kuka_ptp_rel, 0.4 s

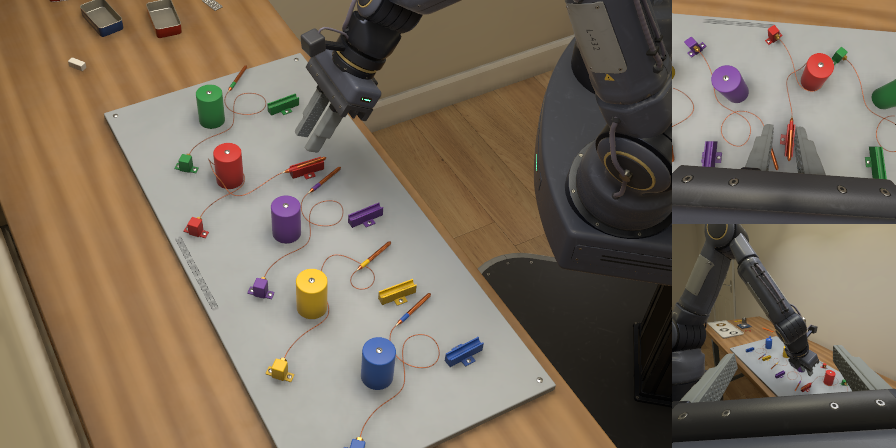R joints 13 5 -5 113 63 90 47, 369 -132 324, 8 99 -7, 98 -6 19, 110. L joints -26 31 -10 111 -64 43 102, 503 175 83, 42 31 -85, 60 -80 0, 24. Torso joints 453. Camera 292 1122 993, 12 -65 -75, -98 -19 1

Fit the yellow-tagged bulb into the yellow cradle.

R: PTP_REL {A1 0.00, A2 0.07, A3 0.00, A4 -0.07, A5 0.01, A6 0.00, A7 0.02}
L: PTP_REL {A1 0.35, A2 -12.05, A3 -1.12, A4 7.54, A5 5.51, A6 5.84, A7 -0.19}
